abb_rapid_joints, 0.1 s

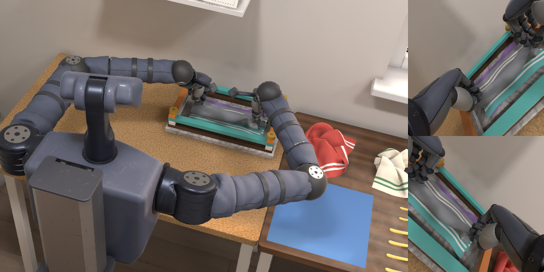R joints 72 54 -66 94 -119 62 -153, 641 -277 866, 8 0 -100, 97 22 8, 0, tips 15 32 123, 21 45 124, 5 43 124, -13 47 122, -28 49 110. L joints 90 5 -92 75 54 -68 64, 638 -89 867, 8 -1 -100, -97 24 -7, 0, tips 14 -40 122, 21 -46 124, 2 -46 125, -13 -47 122, -28 -49 110. Torso joints 560. Base. Camera -839 -427 2144, 71 15 -69, 28 -96 8
T_ROB_R: MoveAbsJ [72.3,54.2,-66.4,94.0,-118.5,62.2,-152.8], vmax, fine, tool0;
T_ROB_R: g_MoveTo 0.0;
T_ROB_R: Set_thumb [14.6,32.4,122.6];
T_ROB_R: Set_index [21.4,44.6,123.7];
T_ROB_R: Set_middle [5.4,43.4,123.7];
T_ROB_R: Set_ring [-12.6,47.0,121.9];
T_ROB_R: Set_little [-27.6,48.5,109.5];
T_ROB_L: MoveAbsJ [90.2,5.4,-91.5,75.3,53.9,-67.7,63.6], vmax, fine, tool0;
T_ROB_L: g_MoveTo 0.0;
T_ROB_L: Set_thumb [14.0,-40.3,121.5];
T_ROB_L: Set_index [20.6,-46.0,124.2];
T_ROB_L: Set_middle [2.5,-46.1,125.1];
T_ROB_L: Set_ring [-12.9,-47.4,121.6];
T_ROB_L: Set_little [-28.0,-48.7,109.5];
Set_torso [560.1];
Set_base [0.0,0.0,0.0];

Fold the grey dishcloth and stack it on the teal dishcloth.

T_ROB_R: MoveAbsJ [72.7,53.6,-66.2,93.0,-119.7,61.1,-153.0], vmax, fine, tool0;
T_ROB_R: Set_thumb [18.5,59.5,110.8];
T_ROB_R: Set_index [18.1,29.1,116.0];
T_ROB_R: Set_middle [5.0,37.6,119.4];
T_ROB_R: Set_ring [-12.6,47.4,121.6];
T_ROB_L: MoveAbsJ [90.5,5.0,-91.6,74.1,52.5,-66.8,63.2], vmax, fine, tool0;
T_ROB_L: Set_thumb [19.2,-64.0,109.6];
T_ROB_L: Set_index [18.9,-29.1,115.7];
T_ROB_L: Set_middle [5.4,-37.7,120.1];
T_ROB_L: Set_ring [-12.9,-47.3,121.6];
T_ROB_L: Set_little [-27.9,-48.7,109.5];
Set_base [-0.1,0.0,0.0];
